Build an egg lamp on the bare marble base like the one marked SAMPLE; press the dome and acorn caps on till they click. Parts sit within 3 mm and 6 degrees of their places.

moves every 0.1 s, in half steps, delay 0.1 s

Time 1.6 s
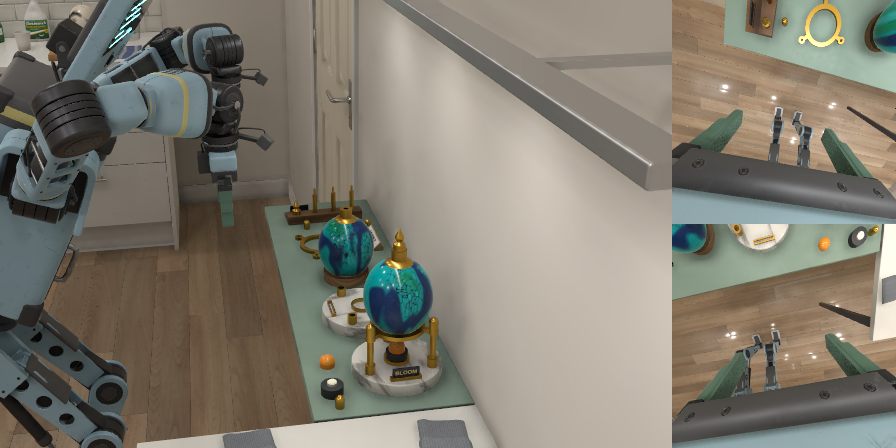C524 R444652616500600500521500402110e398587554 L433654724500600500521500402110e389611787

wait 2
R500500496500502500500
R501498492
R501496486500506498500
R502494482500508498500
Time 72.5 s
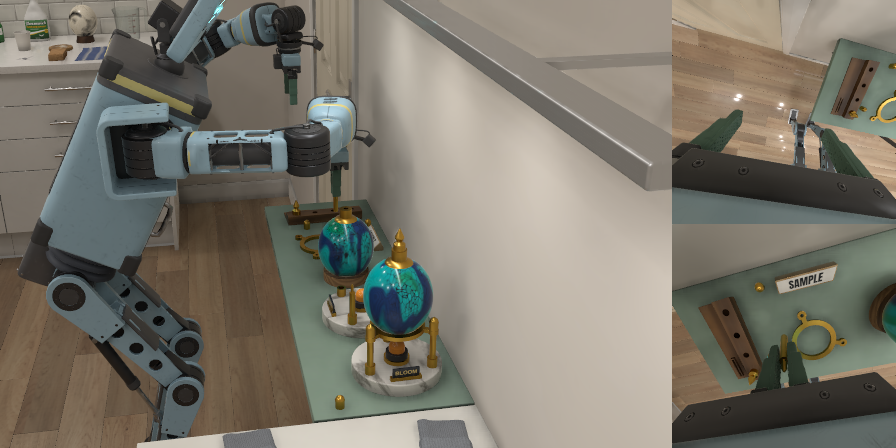C524 R493691730500600501518501402011e482636653 L464653819500600500518500402110e403620862

R460498394e480498392
R460498394e472500393
R462496396e466500398
R462498394e456500393
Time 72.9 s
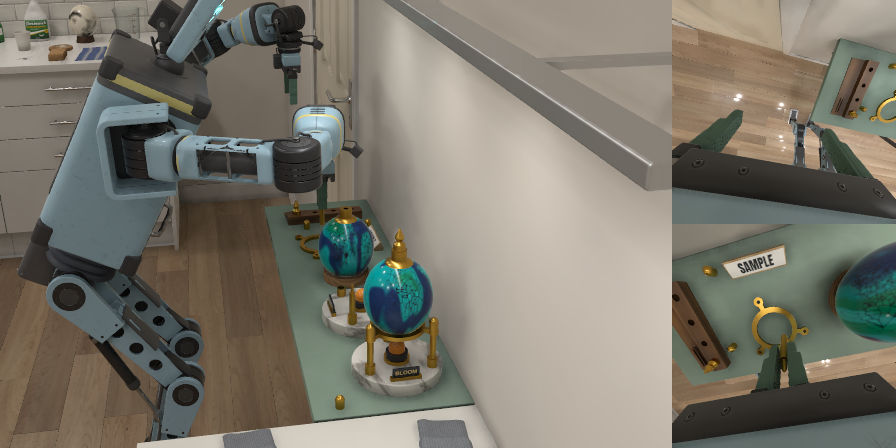C524 R485690707500600501517501402011e476635631 L464653819500600500518500402110e403620862

R464500392e448500396
R468496392e438500395
R476498393e431502403
R486498392e423504406
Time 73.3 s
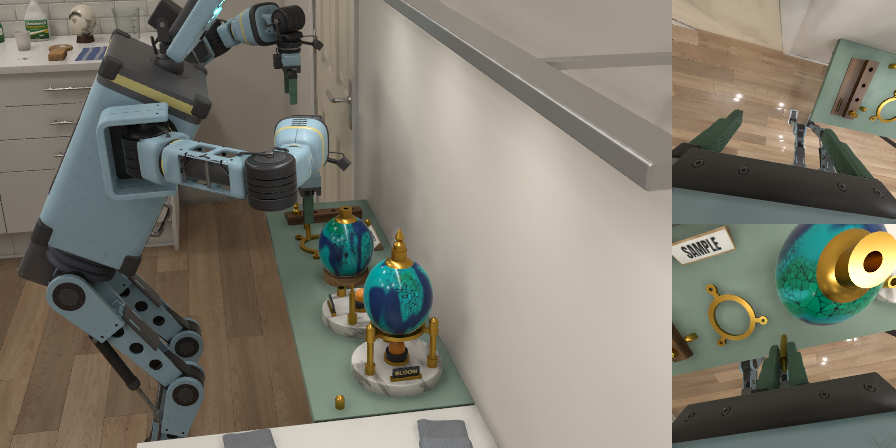C524 R479690684500600500517500402011e463636609 L463653819500600500518500402110e403620862

R503498392e421502420
R520498393e421500428
R540500399
R555504407
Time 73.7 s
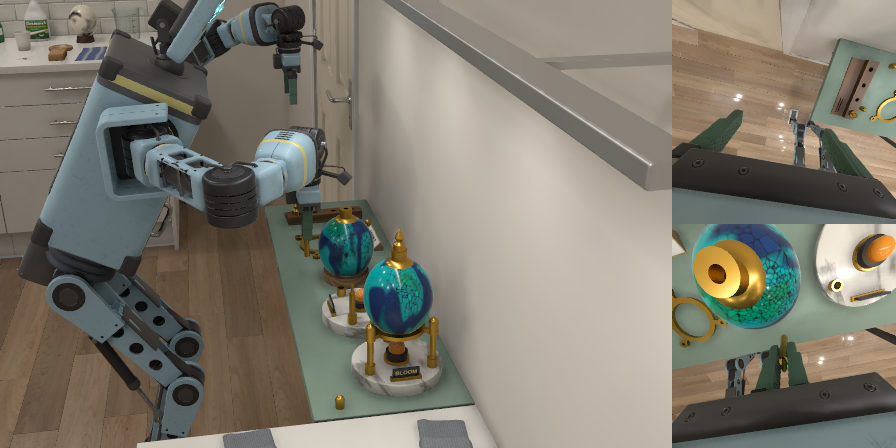C524 R483689661500600501518501402011e447636593 L463653819500600500518500402110e403620862

R566510416
R574516425
R564522442
R544524462
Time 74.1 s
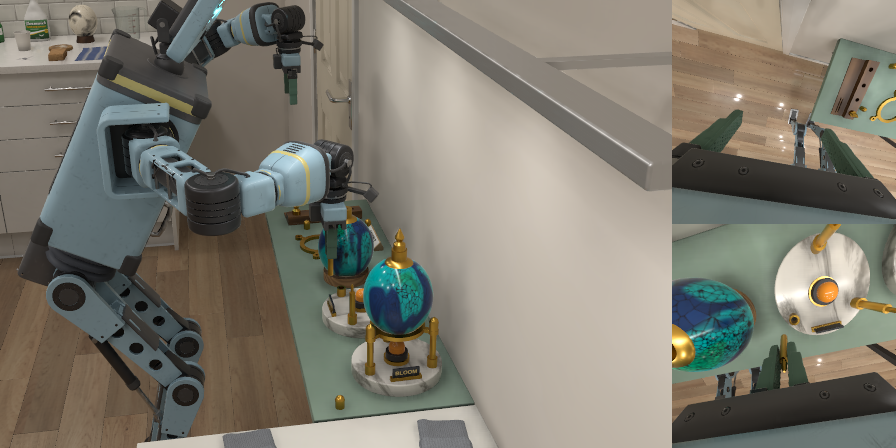C524 R497693645499600500517501402011e443638591 L464654819500600500518500402110e403620862

R522516482
R507504495500500500500
hold
hold
R500500502
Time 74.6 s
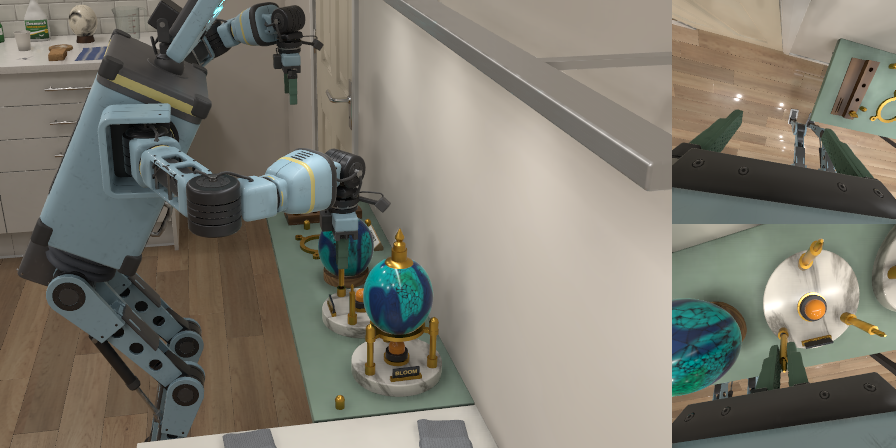C524 R500695643499600500517500402011e443638591 L464654819500600500518500402110e403620862

R500502502
R500504502
R500506500
R502506500
R502508500
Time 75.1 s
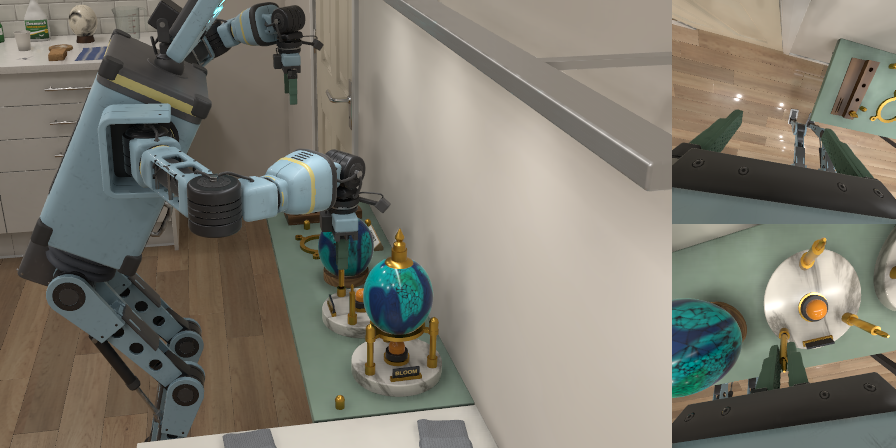C524 R500696643499600500518500402011e444639591 L464654819500600500518500402110e403620862

R500510500
R498510500
R500510500
R500510500
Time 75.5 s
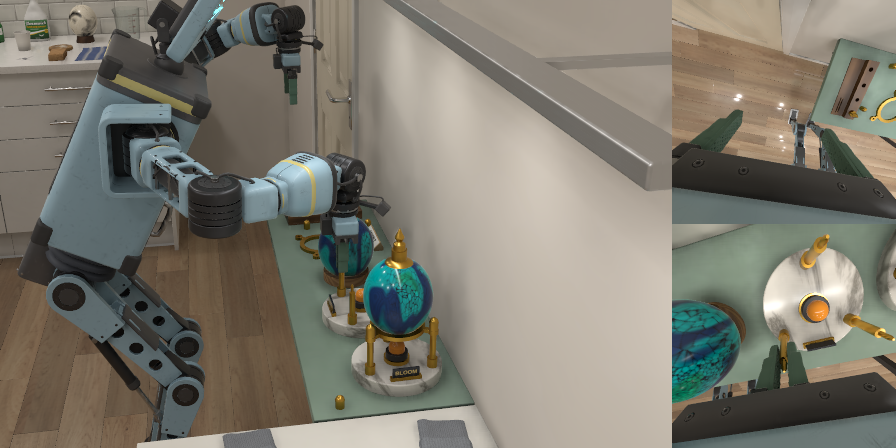C524 R500698643499600500518500402011e444639591 L463654819500600500518500402110e403620862

R500510500
R500510500
R500510500
R500510500
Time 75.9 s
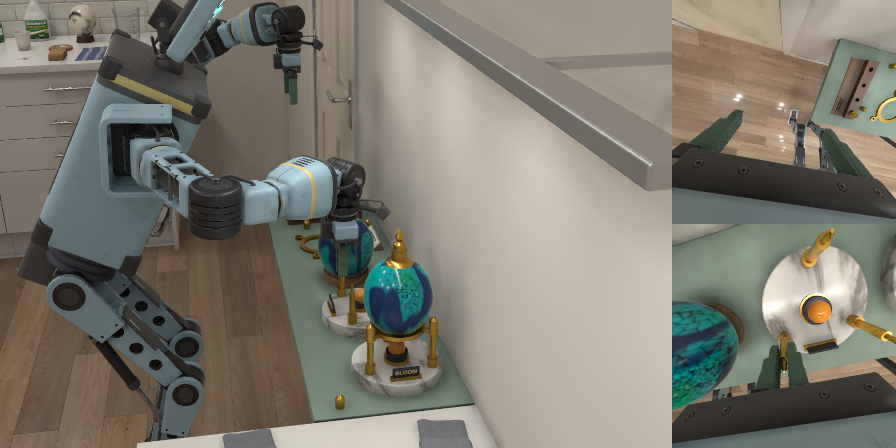C524 R500700643499600500517500402011e444640591 L463654819500600500518500402110e403620862

R500510500
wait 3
R500500500
hold
hold
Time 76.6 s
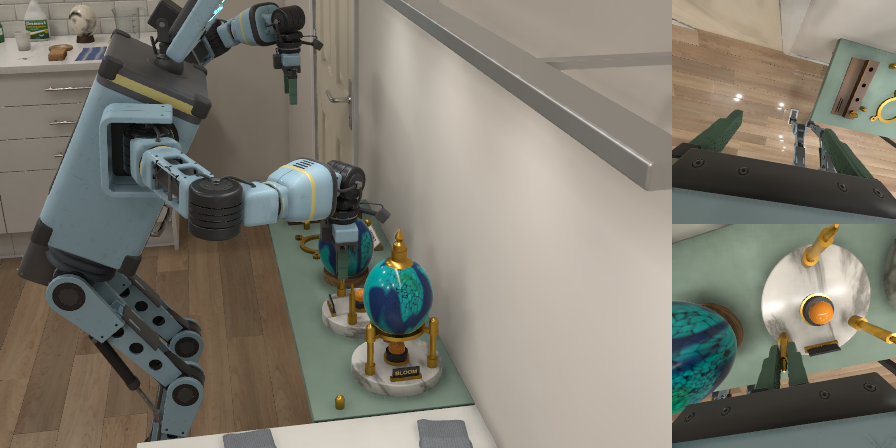C524 R500701643499600500517500402011e444640591 L464654819500600500518500402110e403620862

hold
R500500500500500500515
hold
hold
hold
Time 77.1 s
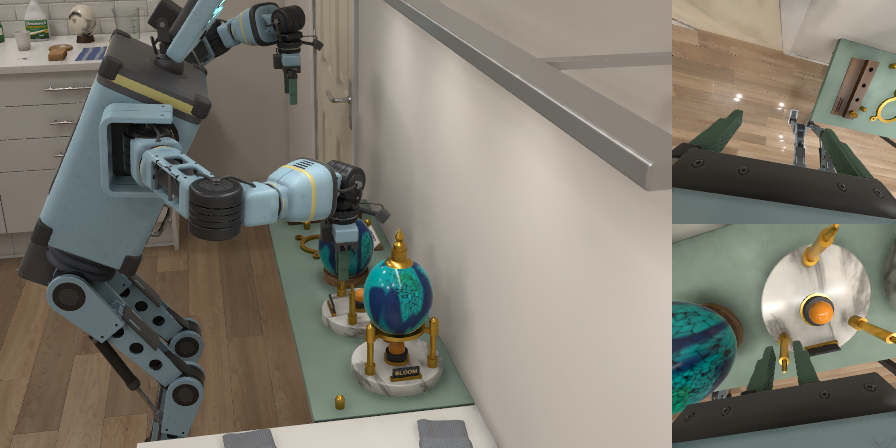C524 R500701643499600500517500402026e444640591 L464654819500600500518500402110e403620862

hold
hold
hold
hold
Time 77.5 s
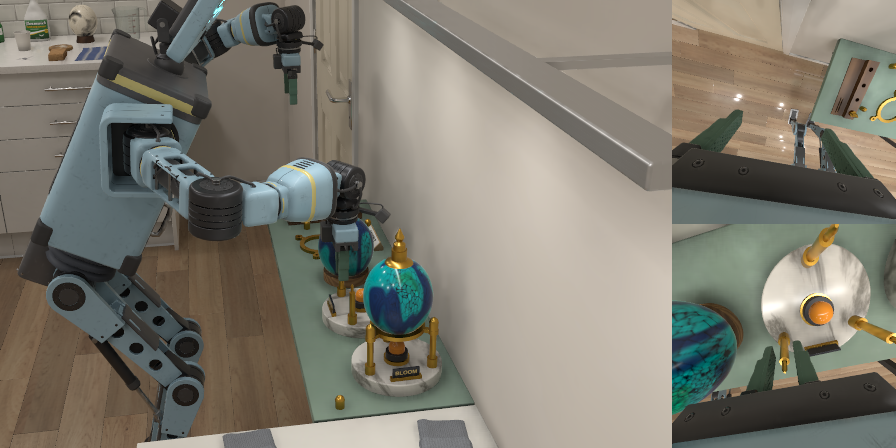C524 R500701643499600500517500402026e444640591 L464654819500600500518500402110e403620862

hold
hold
R500488500
R500470500
